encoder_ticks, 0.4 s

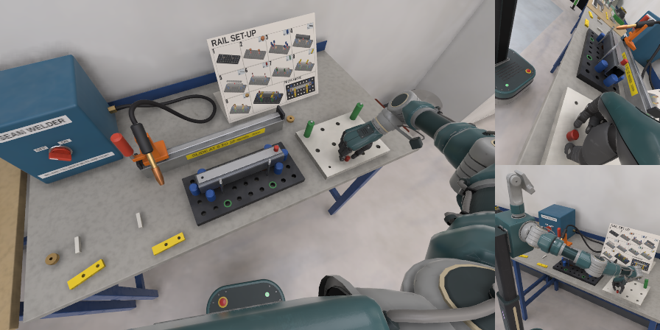R joints 54 56 -77 46 124 -79 -119, 485 -420 40, 0 0 -100, -8 100 0, 15, tips 15 26 125, 15 68 126, 6 44 74, -10 41 66, -21 40 59. Torso joints 846. Base. Head -9 59. Camera 120 -16 701, 50 -7 -86, -15 -99 0
2664,2688,1170,2568,3457,1154,696,15,15,26,125,15,68,126,6,44,74,-10,41,66,-21,40,59,846,0,0,2048,1950,2723

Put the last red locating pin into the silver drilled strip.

2663,2689,1170,2571,3456,1155,698,6,15,32,125,15,61,126,6,44,75,-10,41,66,-22,40,58,846,0,0,2048,1950,2722
